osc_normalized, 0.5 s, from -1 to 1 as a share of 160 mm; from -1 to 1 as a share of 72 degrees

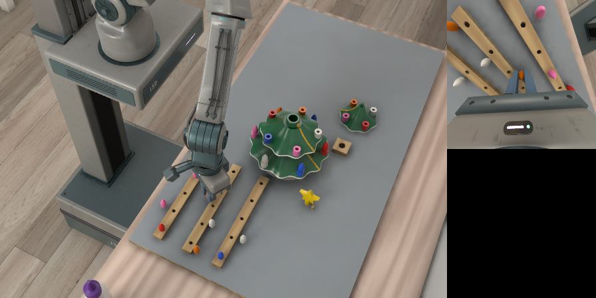R 448 -275 37, 0 0 -100, -87 50 0, 12. Base. Camera 786 -860 1155, -27 52 -81, 89 46 0

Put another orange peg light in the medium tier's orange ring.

[0.057, 0.187, 0.302, 0.000, -0.001, 0.050, 0.84, 0.000, 0.000, 0.000]
